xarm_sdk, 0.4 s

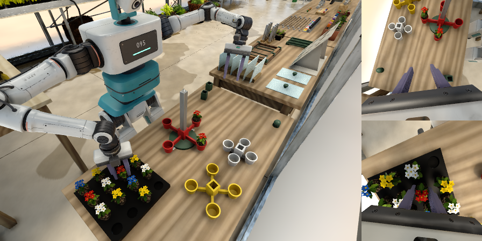R 344 -352 56, 0 0 -100, 50 87 0, 42. L 442 343 240, 11 -32 -94, -94 -34 0, 58. Base. Camera 787 -501 749, -46 56 -69, 77 64 0
right.set_servo_cartesian([344.1, -351.7, 55.8, -180.0, 0.2, 150.1])
right.set_gripper_position(278)
left.set_servo_cartesian([442.3, 343.2, 239.6, 179.8, -19.9, -70.0])
left.set_gripper_position(383)
base.move(0.0, 0.0, 0.0)

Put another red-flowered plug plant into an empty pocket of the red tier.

right.set_servo_cartesian([344.3, -351.6, 115.6, -180.0, 0.2, 150.1])
right.set_gripper_position(269)
left.set_servo_cartesian([442.3, 343.2, 239.7, 179.8, -19.9, -70.0])
base.move(-0.2, 0.0, 0.0)
